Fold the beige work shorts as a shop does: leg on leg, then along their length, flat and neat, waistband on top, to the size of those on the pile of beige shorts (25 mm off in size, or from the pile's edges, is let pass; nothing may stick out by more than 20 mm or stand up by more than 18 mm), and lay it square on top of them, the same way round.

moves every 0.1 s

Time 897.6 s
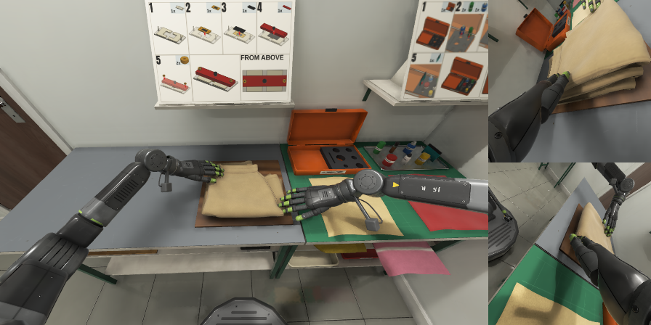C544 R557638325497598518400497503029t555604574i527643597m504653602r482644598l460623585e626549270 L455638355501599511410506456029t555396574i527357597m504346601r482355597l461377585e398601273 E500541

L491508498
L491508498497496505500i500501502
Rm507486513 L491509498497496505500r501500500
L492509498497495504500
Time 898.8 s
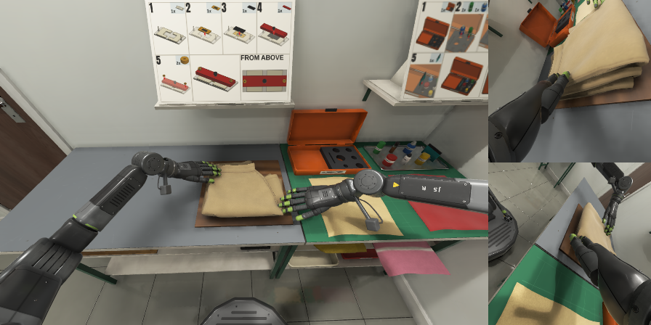C544 R558638325497598518400497503029t555604574i527643597m504654602r482644598l460623585e626549270 L453638354501599512413506451029t555396574i526357596m504346601r483354597l461377585e396601271 E500541

Lr499500499
Lr499499498
Li500501502m497519517
Lr500499498
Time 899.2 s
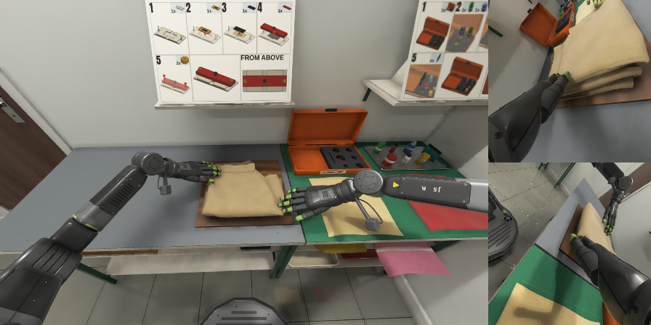C544 R557638325497598518400497503029t555604574i527643597m504653602r482644598l460623585e626549270 L453638354501599512413506451029t555396574i527357597m504346601r482356599l461377585e396601271 E500541

R501504498
R502500498 Lr500499497
R503495498m507486512e501498498 Lm498519517r499498496
R504490499e503499495 Lr499498495
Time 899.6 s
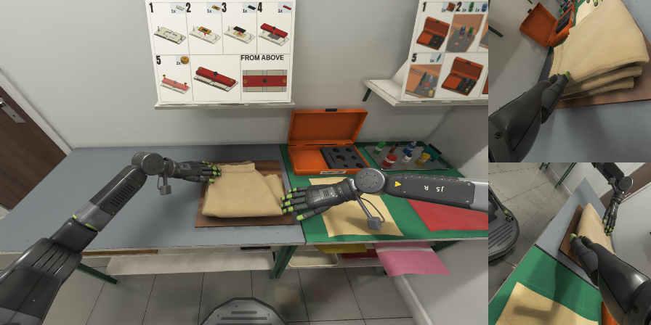C544 R558636324499598518400498503026t555604574i527643597m508647608r482644598l460623585e627549269 L453638354501599512413507451029t555396574i527357597m504346602r482356599l461377585e396601270 E500541

R503485500m505491508e505499492 L494509499r499497494
R502479501m501496503e503497494 Lr499496492
R501478501m496505496 Li500501501r501500500
R500483501499500500500m494509492 Lr501501502
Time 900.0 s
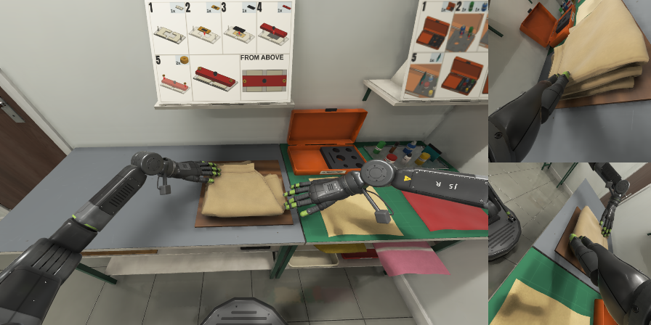C544 R559628324501598517400500502024t555604574i527643597m509643611r482644598l460623585e628548266 L453638354501599512413506451029t555396574i527357597m504346602r482353593l461377585e396601270 E500541

R499491501499500502500m495510491 Lr500501503
R497496501498499505500m497507493 Lr500502503
R495499501497499507500m499505495
R493500501497500507500
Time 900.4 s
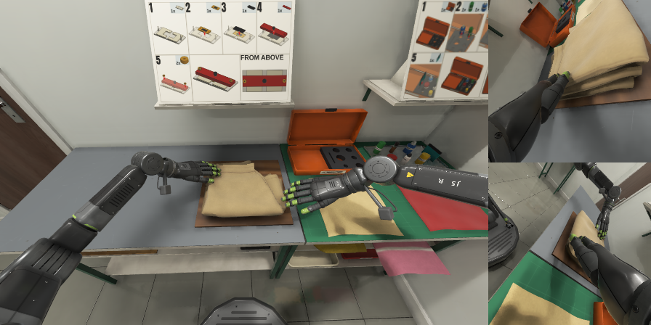C544 R558627325493599514400493501029t555604574i527643597m505653602r482644598l460623585e629549265 L453638354501599512413506451029t555396574i527357597m504346602r482355597l461377585e396601270 E500541

R489501501497500507500
R486502501497499507500
R483504500497499508500
R480505500497499508500
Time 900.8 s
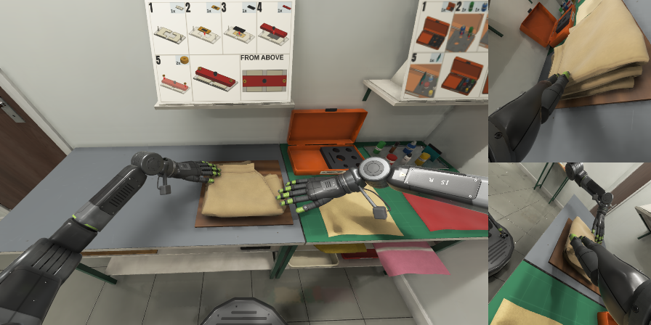C544 R552628324483598510402483501029t555604574i527643597m505653602r482644598l460623585e628552267 L453638354501599512413506451029t555396574i527357597m504346602r482355597l461377585e396601270 E500541

R478506500497500507500
R475506501497500507500 Lm497520517
R473508500497500507500
R472510500497499507500
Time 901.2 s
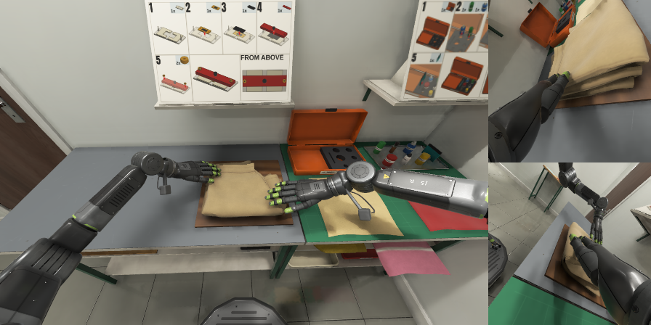C544 R542631324473596506404473502029t555604574i527643597m505653602r482644598l460623585e625557272 L453638354501599512413507451029t555396574i527357597m504347602r482355597l461377585e396601270 E500541

R471511500497499507500 L495509499496498505500
R471511500498500506500
R472511500498500506500
R472512499498499505500
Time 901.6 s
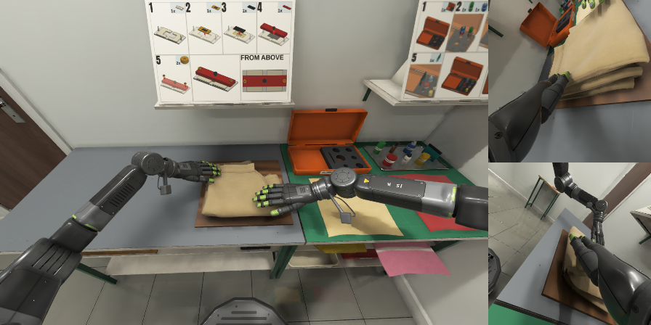C544 R531635324465594502406465502029t555604574i527643597m505653602r482644598l460623585e620563277 L453638354500599512413506451029t555396574i527357597m504347602r482355597l461377585e396601270 E500541

R473512500498500505500 L494509499
R476512500498500504500 Li499500500m497519516
R482509500499500504500
R490505500
